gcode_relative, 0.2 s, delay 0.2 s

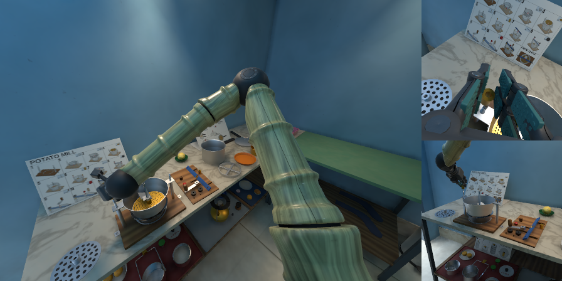R 699 98 243, 73 37 -58, 45 -89 0, 18. Camera 129 -47 674, 77 -46 -44, -51 -86 0

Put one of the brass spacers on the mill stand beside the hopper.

G91 G1 X-1.6 Y-3.5 Z-1.1 A0.0 B0.0 C0.0 S0.5
